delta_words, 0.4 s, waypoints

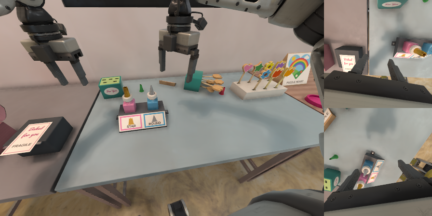R 45 162 364, 0 100 0, 70 0 -71, 110. L -294 175 327, 0 100 0, 100 0 -1, 59. Base. Head -16 42. Camera 379, 0 67 74, 100 0 0

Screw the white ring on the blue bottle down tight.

R right 52 up 2 near 8 tipaway 0 L left 1 B499500500
